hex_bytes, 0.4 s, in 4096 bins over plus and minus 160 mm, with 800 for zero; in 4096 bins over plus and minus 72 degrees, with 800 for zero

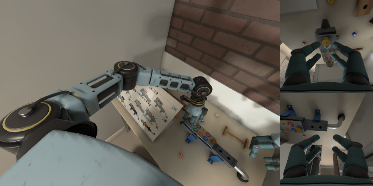R 457 444 33, -25 94 -23, 69 1 -72, 33, tips 19 -24 131, 19 25 131, -19 24 131, -19 -24 131. L 286 514 202, 18 94 -28, 85 -1 53, 29, tips 18 23 131, 19 -23 131, -19 -23 131, -19 23 131. Base. Camera 1496, 0 80 60, 100 0 0

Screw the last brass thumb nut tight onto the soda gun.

800800800800800800B4F80080080080080080080080080080080080081B8078587F78057D4BC2800800800800800800800800800800800800800800800
